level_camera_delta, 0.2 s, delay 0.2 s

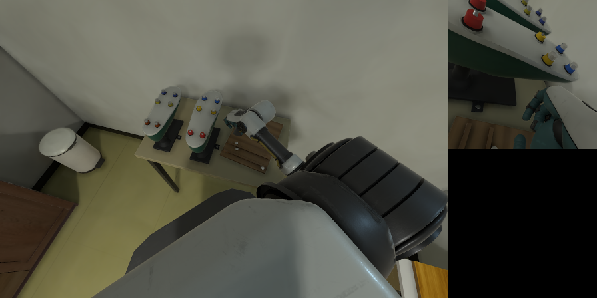R 43 676 465, 0 100 0, -72 0 70, 12, tips 17 28 107, 17 66 108, 7 43 74, -10 40 66, -21 39 60. Base. Head -33 61. Camera 785, 0 88 48, 100 0 0

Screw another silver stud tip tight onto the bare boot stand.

R516574492500466500499t500500500i500500500m500500499r500500500l499500499
